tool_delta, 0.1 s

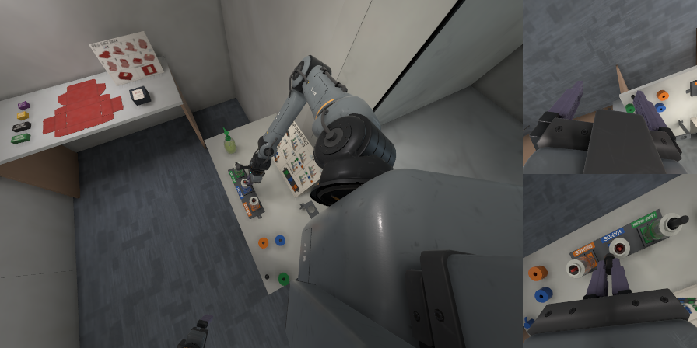R -60 871 346, -30 95 -6, -19 0 98, 13. L -193 757 -264, 0 100 0, 18 0 98, 94. Base. Head -80 66. Camera 1072, 0 91 41, 100 0 0

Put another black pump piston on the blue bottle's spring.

R508514506500500500496 L500500500 E501500
